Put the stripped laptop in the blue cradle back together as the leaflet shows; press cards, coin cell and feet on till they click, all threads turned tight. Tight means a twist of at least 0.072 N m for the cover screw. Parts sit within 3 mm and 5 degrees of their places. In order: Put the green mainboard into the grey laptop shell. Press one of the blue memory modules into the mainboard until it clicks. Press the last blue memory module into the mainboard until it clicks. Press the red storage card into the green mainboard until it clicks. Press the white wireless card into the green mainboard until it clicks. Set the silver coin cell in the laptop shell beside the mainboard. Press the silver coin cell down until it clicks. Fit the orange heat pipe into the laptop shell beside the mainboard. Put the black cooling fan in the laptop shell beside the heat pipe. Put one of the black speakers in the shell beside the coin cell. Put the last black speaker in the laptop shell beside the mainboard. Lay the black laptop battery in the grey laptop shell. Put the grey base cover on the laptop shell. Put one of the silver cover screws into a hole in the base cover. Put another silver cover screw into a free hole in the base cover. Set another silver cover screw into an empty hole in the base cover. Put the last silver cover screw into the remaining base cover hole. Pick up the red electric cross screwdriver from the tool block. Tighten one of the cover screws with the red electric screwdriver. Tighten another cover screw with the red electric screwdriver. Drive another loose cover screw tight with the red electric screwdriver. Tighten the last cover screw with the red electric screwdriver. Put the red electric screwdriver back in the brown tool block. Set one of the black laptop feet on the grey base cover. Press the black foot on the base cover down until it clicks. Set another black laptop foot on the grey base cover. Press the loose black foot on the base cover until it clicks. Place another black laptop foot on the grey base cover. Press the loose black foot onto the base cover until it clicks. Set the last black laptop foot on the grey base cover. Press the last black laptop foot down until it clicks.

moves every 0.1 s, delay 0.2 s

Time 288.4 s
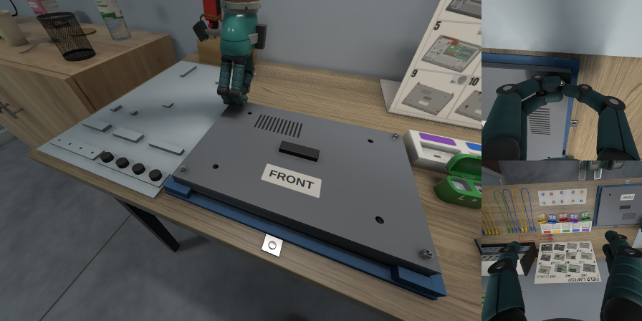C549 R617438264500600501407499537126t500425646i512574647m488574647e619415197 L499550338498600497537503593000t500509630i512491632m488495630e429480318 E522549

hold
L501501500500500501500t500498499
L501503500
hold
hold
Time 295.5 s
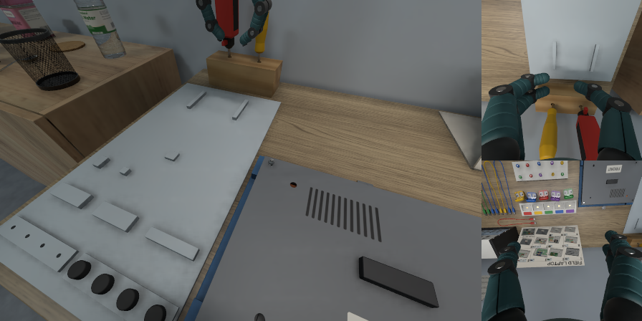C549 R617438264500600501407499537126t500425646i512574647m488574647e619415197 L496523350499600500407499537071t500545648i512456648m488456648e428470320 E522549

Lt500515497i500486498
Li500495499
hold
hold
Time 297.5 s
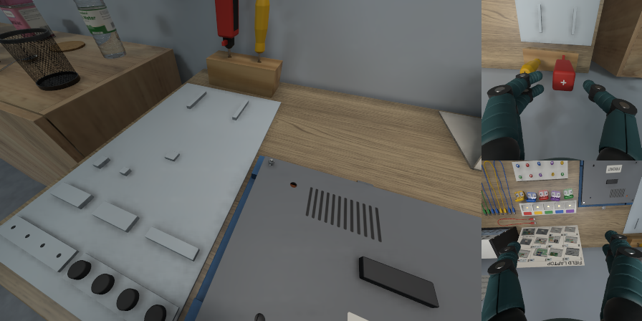C549 R617438264500600501407499537126t500425646i512574647m488574647e619415197 L491498380500600500407500537060t500541646i512463647m488464647e447453321 E522549

Lt500499500m500499500
hold
hold
hold
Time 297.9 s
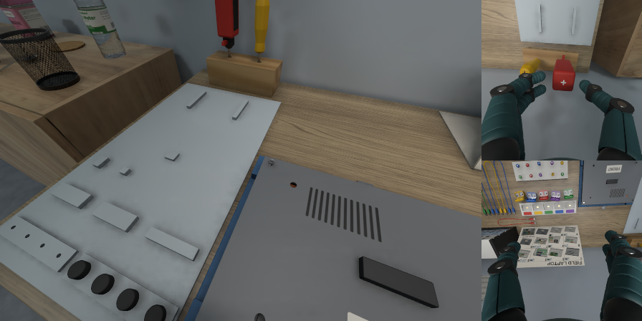C549 R617438264500600501407499537126t500425646i512574647m488574647e619415197 L491498380500600500407500537053t500536645i512467647m488467646e447453321 E522549

L500508504500501500500
L500518507500502500500
L500530505
L500536503500501500500
L500539501
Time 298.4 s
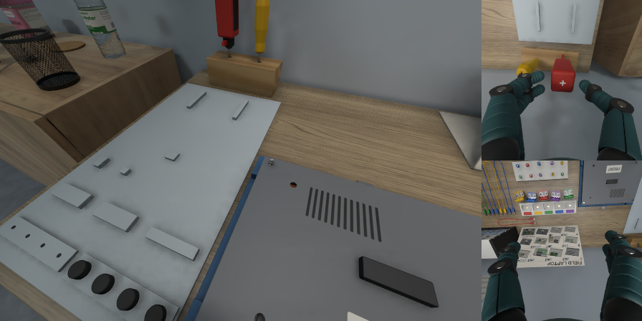C549 R617438264500600501407499537126t500425646i512574647m488574647e619415197 L491503382500600500408500538054t500536646i512465647m488465646e448456322 E522549

L500537500
L500530499
L500520500
L500510500
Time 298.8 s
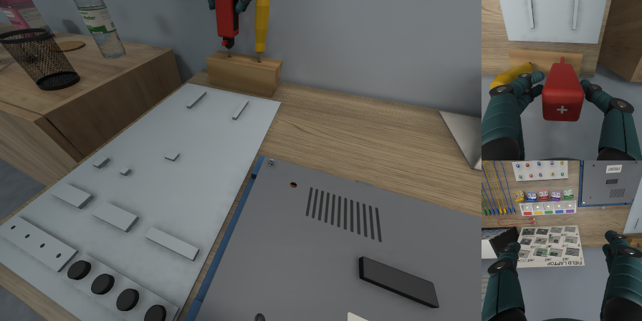C549 R617438264500600501407499537126t500425646i512574647m488574647e619415197 L491519382500600500408500539054t500536646i512465647m488465646e448464321 E522549

hold
hold
Lt500496500i500504500m500504500
Lt500495500i500505500m500505500
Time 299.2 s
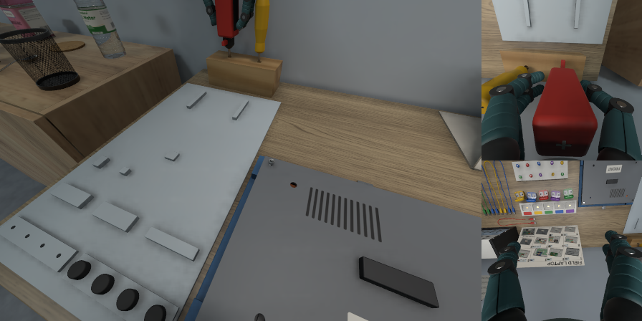C549 R617438264500600501407499537126t500425646i512574647m488574647e619415197 L491523382500600500408500539054t500536646i512465647m488465646e448465321 E522549

Lt500495500i500505500
Lt500495500i500506500m500505500
Lt500495500i500506500m500505500
Lt500495500i500506500m500505500
Lt500499500i500501500m500505500
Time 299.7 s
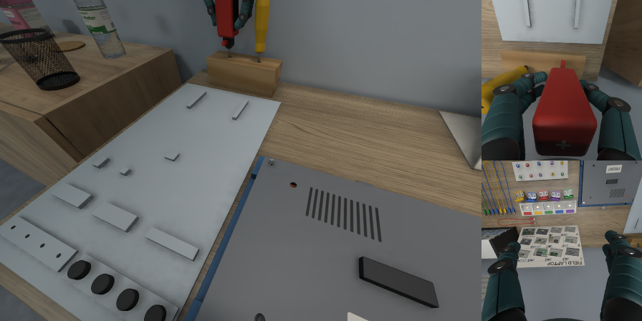C549 R617438264500600501407499537126t500425646i512574647m488574647e619415197 L491523382500600500408500539042t500530646i512471647m488471647e448465321 E522549

Lt500490497i500508498m500507498
Lt500471488i500522492m500521493
Lt500456475i500535484m500533485
Lt500453471i500538482m500537483
Li500539481
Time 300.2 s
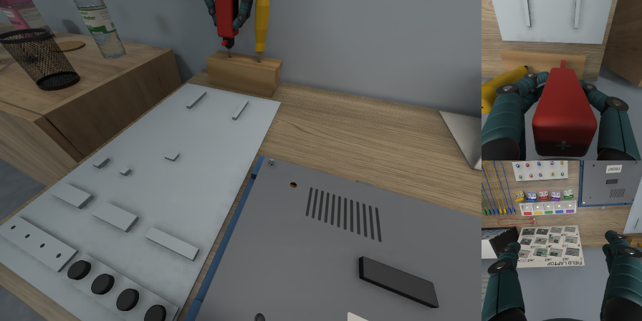C549 R617438264500600501407499537126t500425646i512574647m488574647e619415197 L491523382500600500408500539036t500527645i512474646m488474646e448465321 E522549

Lm500538482
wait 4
L500498500
hold
L500498500
hold
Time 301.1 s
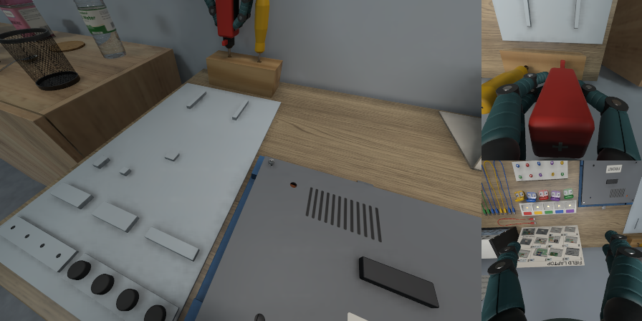C549 R617438264500600501407499537126t500425646i512574647m488574647e619415197 L491523382500600500408500539035t500526644i512474646m488474646e448465321 E522549

hold
L500492500
L500483500
L500473500
L499466500500500500500
L499462500
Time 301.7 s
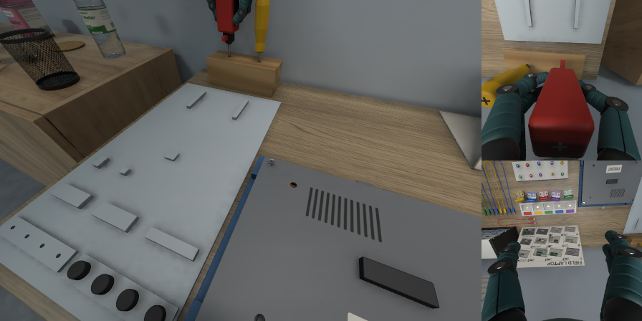C549 R617438264500600501407499537126t500425646i512574647m488574647e619415197 L491520382500600500408500539035t500526644i512474646m488474646e448464321 E522549

L500464500
L500471500
L500480500
L500490500
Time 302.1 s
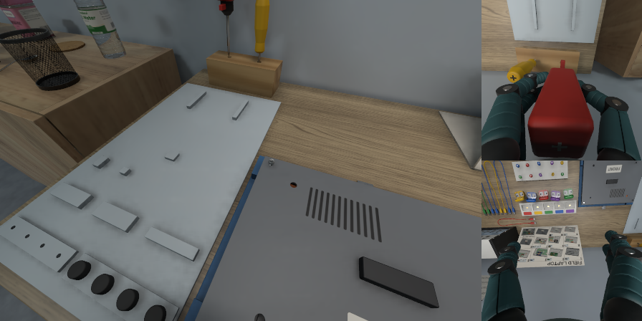C549 R617438264500600501407499537126t500425646i512574647m488574647e619415197 L491503382500600500408500539035t500526644i512474646m488474646e449454321 E522549

hold
hold
hold
hold
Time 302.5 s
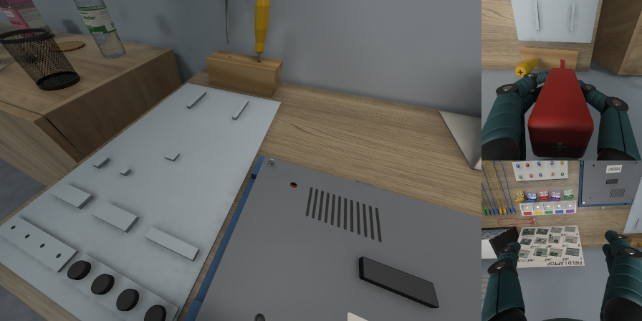C549 R617438264500600501407499537126t500425646i512574647m488574647e619415197 L491500382500600500408500539035t500526644i512474646m488474646e449453321 E522549

hold
Lt500455473
hold
L501499499
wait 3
B497498500
B489493500
B478485500
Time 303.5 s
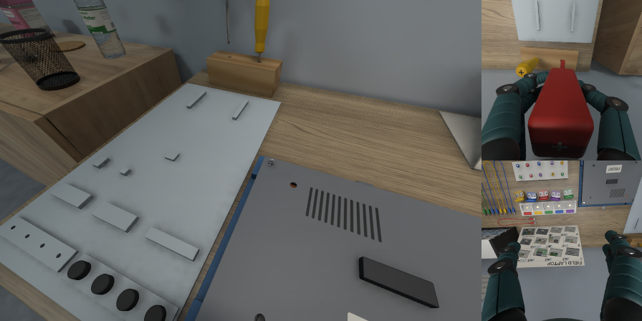C549 R617438264500600501407499537126t500425646i512574647m488574647e619415197 L491500382500600500408500539035t500526644i512474646m488474646e449453321 E522549

B467478500
B459473500
L501497497 B454469499
B453468499
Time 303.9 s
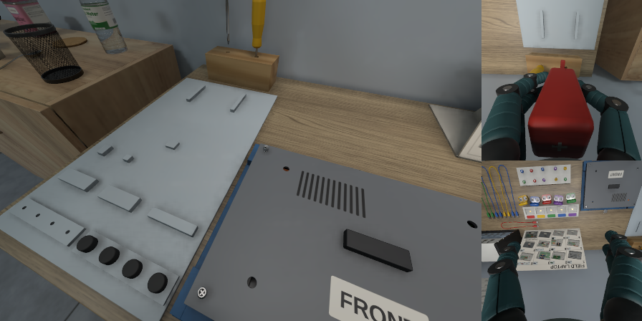C549 R617438264500600501407500537126t500425646i512574647m488574647e620415194 L491500382500600499408500539035t500526644i512474646m488474646e450453318 E522549

B454469500
B459472500
B466477500
L499500502 B476484500
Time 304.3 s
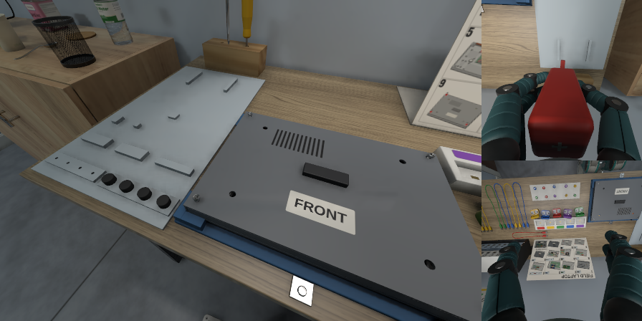C549 R617438264500600501407499537126t500425646i512574647m488574647e620415195 L491500382500600500408500539035t500526644i512474646m488474646e450453319 E522549

B487492500
hold
hold
hold
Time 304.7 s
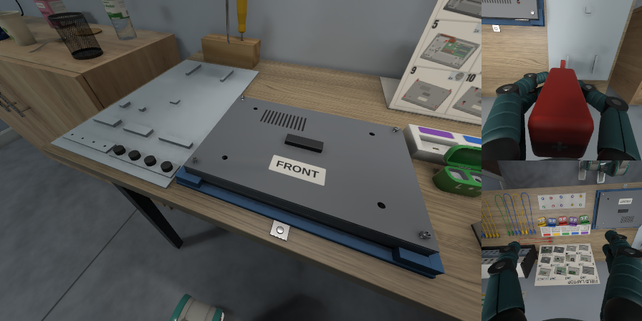C548 R617438263500600501407499537126t500425646i512574647m488574647e619415198 L491500382500600500408500539035t500526644i512474646m488474646e449453322 E522549

hold
hold
hold
hold
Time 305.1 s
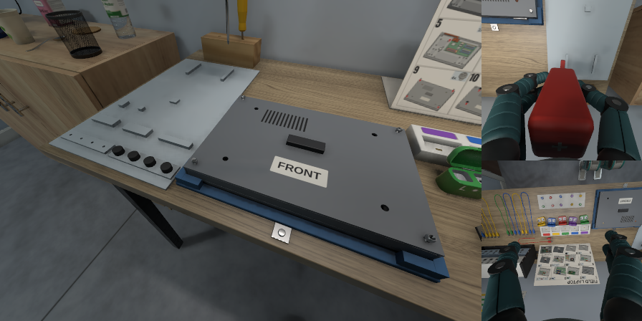C549 R617438264500600501407499537126t500425646i512574647m488574647e619415197 L491500382500600500408500539035t500526644i512474646m488474646e449453321 E522549

hold
hold
hold
L499500489500501500500
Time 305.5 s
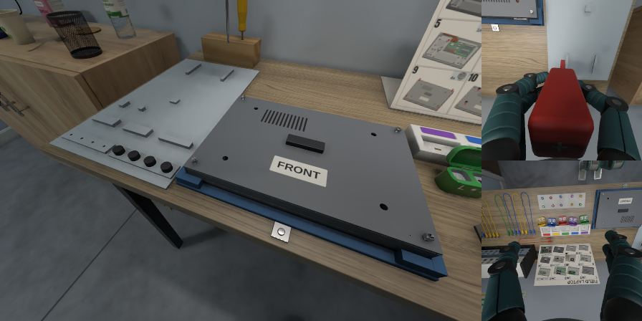C549 R617438264500600501407499537126t500425646i512574647m488574647e619415197 L491500382500600500408500539035t500526644i512474646m488474646e449453321 E522549

L498501477500502500500
L495501465500503500500
L494501456500504500500
L493501448499506500500
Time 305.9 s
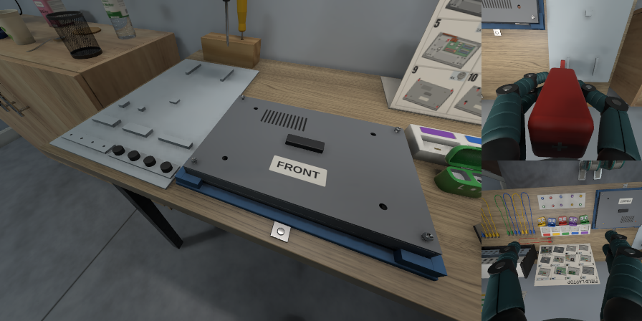C549 R617438264500600501407499537126t500425646i512574647m488574647e619415197 L491501377500600500408500540035t500526644i512474646m488474646e443455322 E522549

L493502440499508500500
L493502436499509500500t500456474m500539481
L493502436499509499500
L493502436499510499500
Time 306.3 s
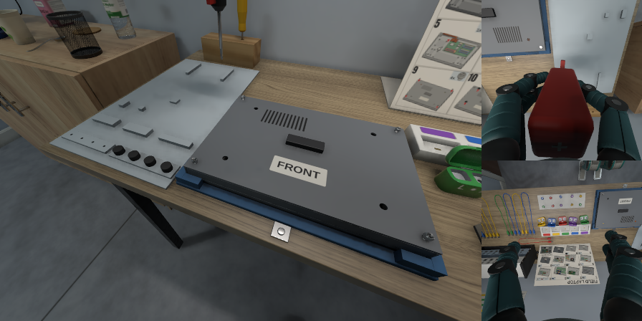C549 R617438264500600501407499537126t500425646i512574647m488574647e619415197 L488502355499600501412499548035t500526644i512474646m488474646e425458320 E522549

L492503436499510500500
L492503436499509501500
L493502436499509500500
L494504439499508500500
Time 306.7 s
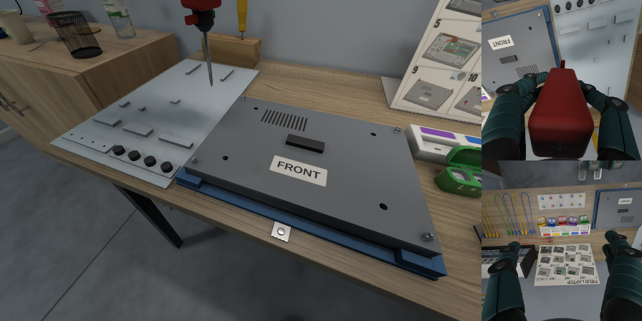C549 R617438264500600501407499537126t500425646i512574647m488574647e619415197 L485503328500600501420499560035t500526644i512474646m488474646e413459317 E522549

L494507445499507500500
L496511459499505500500
L498514478
L500512492499501500500
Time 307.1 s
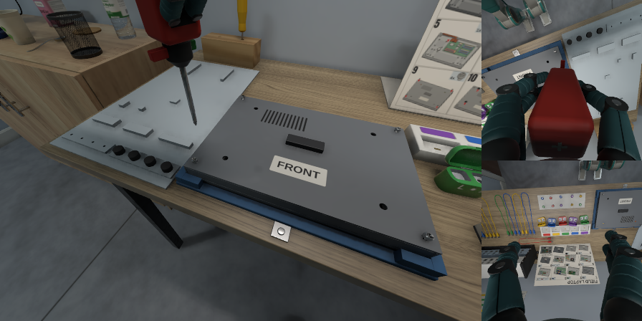C549 R617438264500600501407499537126t500425646i512574647m488574647e619415197 L482506299500600502429499570035t500526644i512474646m488474646e411461317 E522549

L500505498
hold
hold
hold
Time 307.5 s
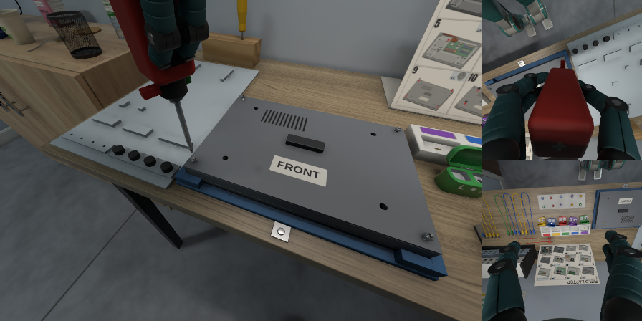C549 R617438264500600501407499537126t500425646i512574647m488574647e619415197 L482510296500600501430499571035t500526644i512474646m488474646e412463316 E522549

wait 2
L501504500499500500500
L501508500498499499500
L500506500
hold
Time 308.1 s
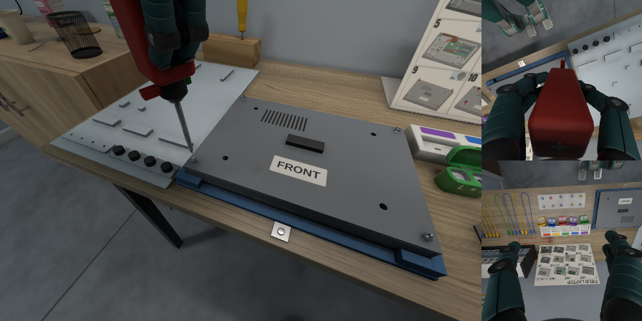C549 R617438264500600501407499537126t500425646i512574647m488574647e619415197 L482511296500600500430500571035t500526644i512474646m488474646e412464316 E522549

L500499500
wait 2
L500500500
L500502500
L500503500
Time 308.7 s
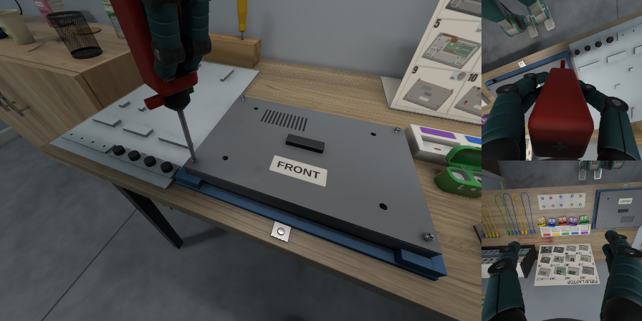C549 R617438264500600501407499537126t500425646i512574647m488574647e619415197 L482513296501600499429501571035t500526644i512474646m488474646e411465316 E522549

L500503500
L500503500
L500503499
hold
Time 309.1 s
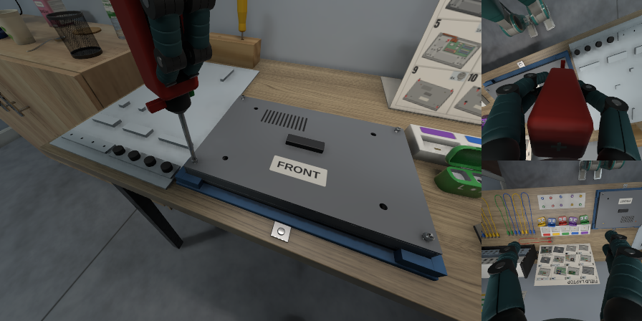C549 R617438264500600501407499537126t500425646i512574647m488574647e619415197 L482514296501600499429501571035t500526644i512474646m488474646e411466316 E522549

L500503500
hold
hold
hold
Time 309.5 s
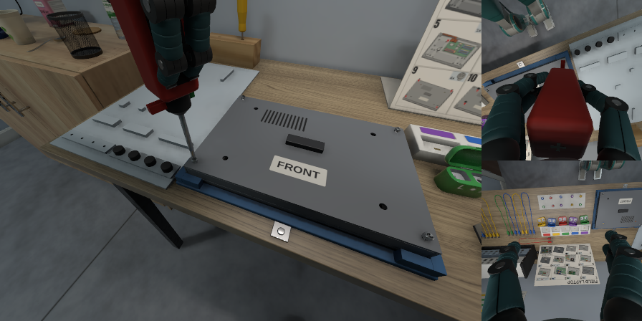C549 R617438264500600501407499537126t500425646i512574647m488574647e619415197 L482515296501600500429501571035t500526644i512474646m488474646e411466316 E522549

hold
hold
hold
hold
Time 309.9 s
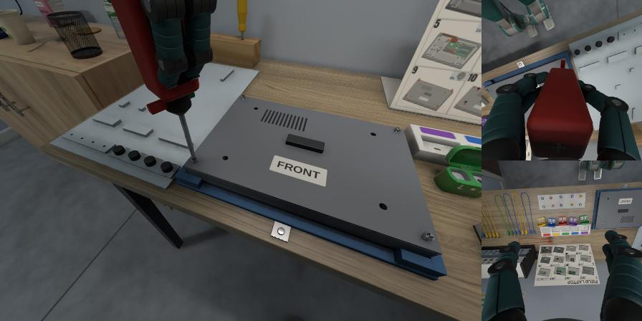C549 R617438264500600501407499537126t500425646i512574647m488574647e619415197 L482515296501600500429501571035t500526644i512474646m488474646e411466316 E522549

hold
hold
L500503500
hold
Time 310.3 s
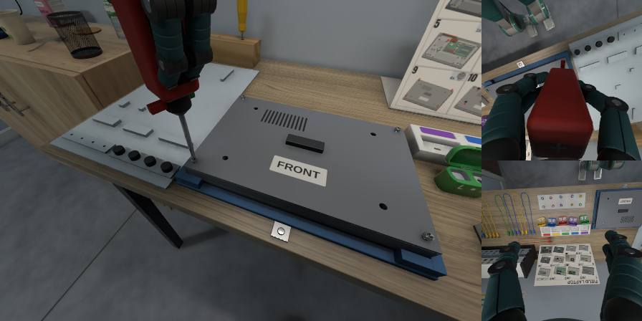C549 R617438264500600501407499537126t500425646i512574647m488574647e619415197 L482515296501600500429501571035t500526644i512474646m488474646e411466316 E522549

Lt500456475i500540480m500539480
hold
hold
hold
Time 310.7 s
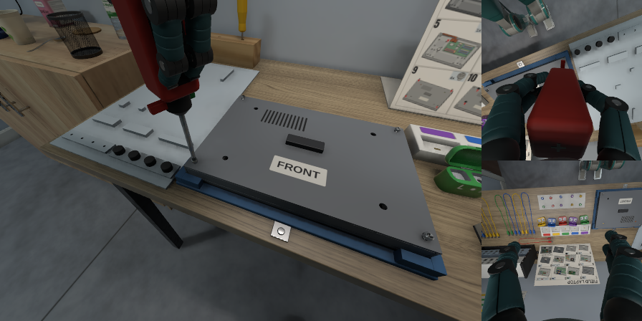C549 R617438264500600501407499537126t500425646i512574647m488574647e619415197 L482515296501600500429501571035t500526644i512474646m488474646e411466316 E522549

hold
L500503499
hold
hold
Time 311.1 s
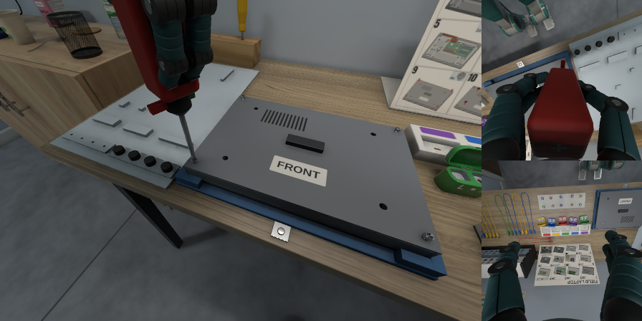C549 R617438264500600501407499537126t500425646i512574647m488574647e619415197 L482515296501600500429501571035t500526644i512474646m488474646e411466316 E522549

hold
hold
hold
hold
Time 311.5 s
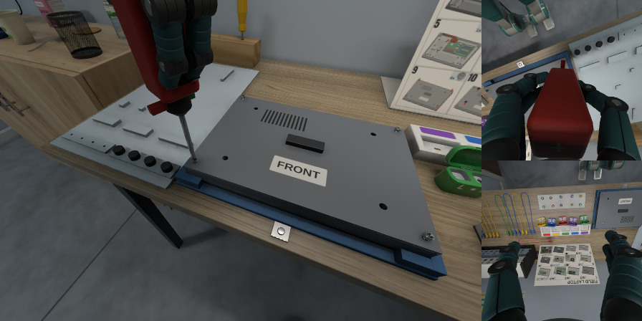C549 R617438264500600501407499537126t500425646i512574647m488574647e619415197 L482515296500600500429500571035t500526644i512474646m488474646e411466316 E522549

hold
L500503500
hold
hold
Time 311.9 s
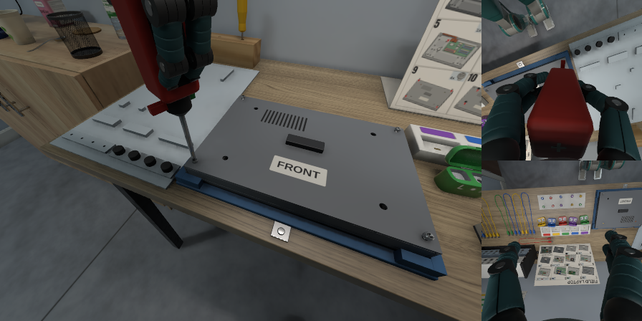C549 R617438264500600501407499537126t500425646i512574647m488574647e619415197 L482515296500600500429500571035t500526644i512474646m488474646e411466316 E522549

hold
hold
hold
L500503499
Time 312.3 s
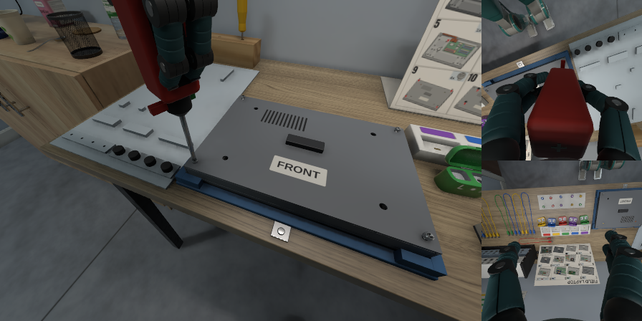C549 R617438264500600501407499537126t500425646i512574647m488574647e619415197 L482515296501600500429500571035t500526644i512474646m488474646e411466316 E522549

hold
hold
hold
hold
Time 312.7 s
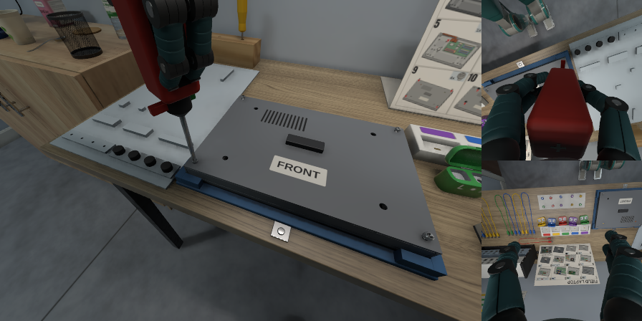C549 R617438264500600501407499537126t500425646i512574647m488574647e619415197 L482515296500600500429500571035t500526644i512474646m488474646e411466316 E522549

L500503500
hold
hold
hold
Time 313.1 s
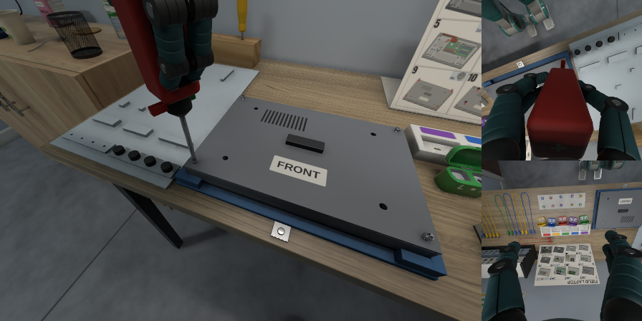C549 R617438264500600501407499537126t500425646i512574647m488574647e619415197 L482515296500600500429500571035t500526644i512474646m488474646e411466316 E522549

hold
L499503499
hold
hold
